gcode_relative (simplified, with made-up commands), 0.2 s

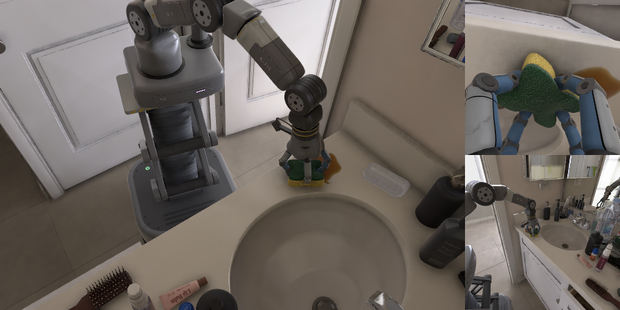R 507 248 23, 15 10 -98, 35 93 14, 57, tips 0 -37 123, 25 0 123, 0 34 123, -25 0 123. Camera 950 -109 724, -60 22 -76, 34 94 0

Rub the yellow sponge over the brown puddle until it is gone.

G91 G1 X-8.2 Y18.9 Z-0.2 A0.0 B0.0 C0.0 S41.9
